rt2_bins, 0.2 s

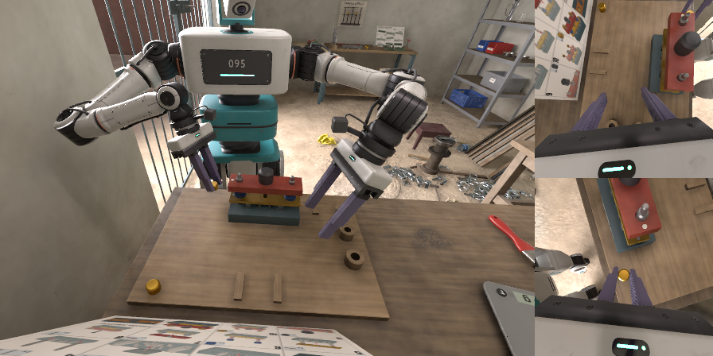R 346 -76 942, 19 31 -93, 85 -52 0, 26. L 553 175 1006, 5 -42 -90, -99 -11 0, 80. Base. Camera 920 21 1390, -80 8 -60, 8 100 3

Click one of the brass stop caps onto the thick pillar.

0 132 133 158 127 129 119 225 128 128 128 128 128 128 96 128 128 128
